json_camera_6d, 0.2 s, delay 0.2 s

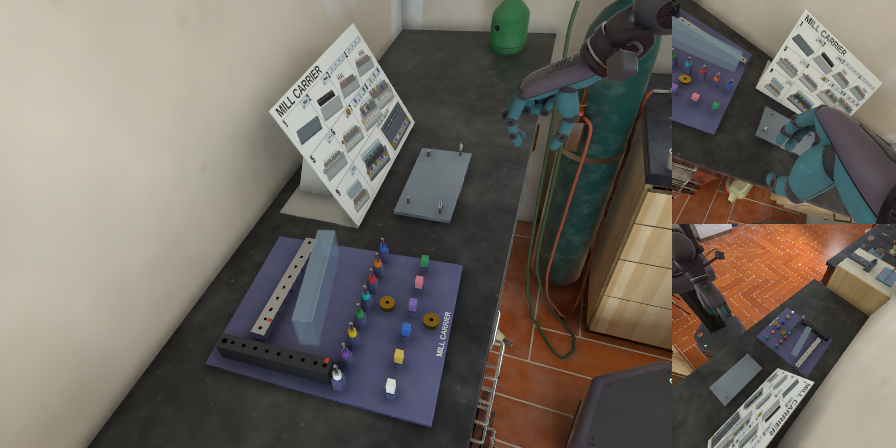R 312 -133 718, 13 72 68, -85 -27 45, 37, tips 15 20 124, 24 73 125, 6 73 125, -10 40 67, -21 39 60. Base. Camera 673, -13 -72 -68
{"arm": {"position": [0.312, -0.133, 0.718], "rotation": [-0.509, 0.636, -0.580, -0.851, -0.272, 0.449], "gripper": 0.037, "thumb": [0.015, 0.020, 0.124], "index": [0.024, 0.073, 0.125], "middle": [0.006, 0.073, 0.125], "ring": [-0.010, 0.040, 0.067], "little": [-0.021, 0.039, 0.060]}, "base": [0.000, 0.000, 0.000]}

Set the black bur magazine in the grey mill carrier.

{"arm": {"position": [0.316, -0.134, 0.717], "rotation": [-0.509, 0.635, -0.582, -0.852, -0.274, 0.447], "gripper": 0.037, "thumb": [0.015, 0.020, 0.124], "index": [0.024, 0.073, 0.125], "middle": [0.006, 0.073, 0.125], "ring": [-0.010, 0.040, 0.067], "little": [-0.021, 0.040, 0.060]}, "base": [0.027, 0.021, 0.042]}
